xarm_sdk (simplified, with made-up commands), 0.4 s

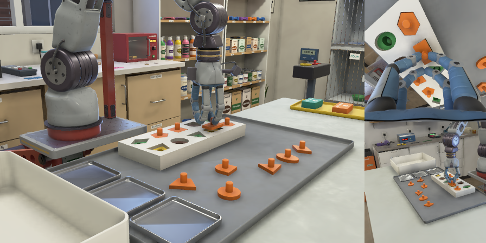R 712 139 72, 0 1 -100, 88 -48 0, 9, tips 18 -13 146, 18 12 146, -18 4 144, -18 -8 144. Base. Camera 1270 -583 318, -64 72 -27, 74 67 1
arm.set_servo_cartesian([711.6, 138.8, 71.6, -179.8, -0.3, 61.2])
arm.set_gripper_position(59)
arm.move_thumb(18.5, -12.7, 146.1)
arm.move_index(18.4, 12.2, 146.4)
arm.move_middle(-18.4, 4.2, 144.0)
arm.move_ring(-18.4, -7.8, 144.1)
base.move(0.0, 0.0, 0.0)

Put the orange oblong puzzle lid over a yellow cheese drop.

arm.set_servo_cartesian([712.4, 137.8, 68.9, -179.7, -0.3, 61.6])
arm.set_gripper_position(0)
arm.move_thumb(18.5, -4.8, 143.0)
arm.move_index(18.4, -1.1, 140.7)
arm.move_middle(-18.4, -2.2, 141.2)
arm.move_ring(-18.4, -0.8, 141.1)
base.move(0.0, 0.1, 0.0)
